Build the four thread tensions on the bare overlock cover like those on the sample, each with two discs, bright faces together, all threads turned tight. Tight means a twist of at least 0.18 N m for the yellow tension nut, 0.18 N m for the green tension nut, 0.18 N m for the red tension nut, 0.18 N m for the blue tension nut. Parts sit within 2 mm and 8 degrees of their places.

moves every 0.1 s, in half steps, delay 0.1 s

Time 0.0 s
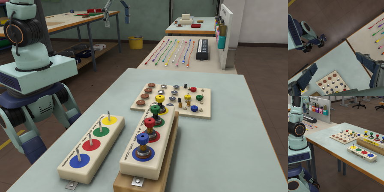C526 R468536522500600500558500582138e405443466

hold
B502501505
B506502518
B512504535
B517506550
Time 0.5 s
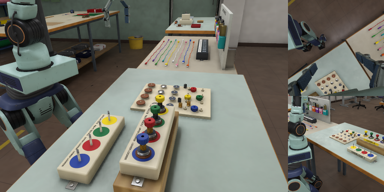C526 R468536525500600500554500584138e406443466

B521507561
B522508565
B521508564
B519508558
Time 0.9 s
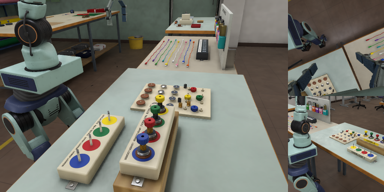C526 R465536539500600500538500592138e415443470

B515506545
B511503531
B505501513
hold
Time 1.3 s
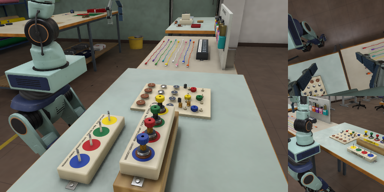C526 R462536548500600500526500597138e421443474

hold
hold
hold
hold
R503504485
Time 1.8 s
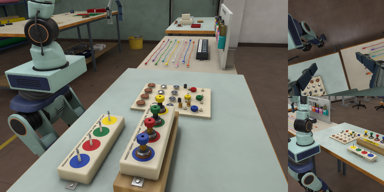C526 R462536548500600500526500596138e421443474

R508508466
R516516440
R520520427500502500500
R513514449
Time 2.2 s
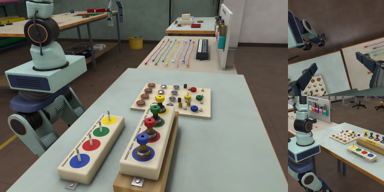C526 R464538541500600500526500596138e417442472

R505504483e500500490
R502500500e516502487
Re516502487
Re518502487
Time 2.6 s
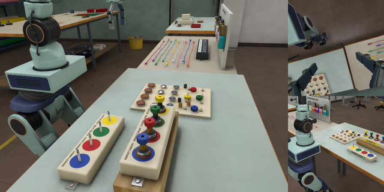C526 R466540534500600500527500596138e414442469

Re522504484
Re525504479
Re528506477
R503504483500500500460e516504475
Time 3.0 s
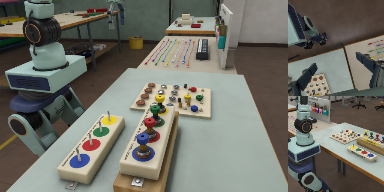C526 R466540534500600500527500596138e419442466

R514514451500500500460e478496481
R520520427500500500460e452490492
R521522421500500500460e461492485
R521522423500502500460e486498466
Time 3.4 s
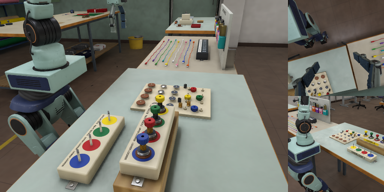C526 R468543525500600500527500596119e416442462

R522524419500502500460
R525526410500502500460
R525528402500502500470
R526532398
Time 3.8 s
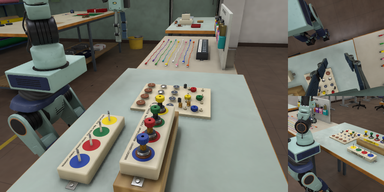C526 R472547510500600500528500596069e415442451

R527532400498502500500
R527532400
R527532400498502498500
R528534397
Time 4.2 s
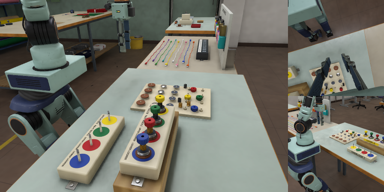C526 R478554488499600501529500596046e416445438

R527534400e504518455
R527536400498502500500e508522452
R528536397e508522454
R527536400498502498500e510524455
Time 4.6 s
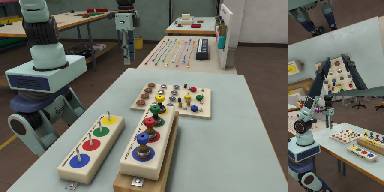C526 R485563463499600501530500595046e416450428

R525538402498502498500e510526454
R527540402e514532453
R525542410e515534457
R521542423498502498500e516532463
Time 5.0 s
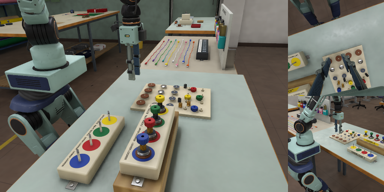C526 R490570444500600501531499595046e419456416

R516538442
R510532468
R504524489
hold
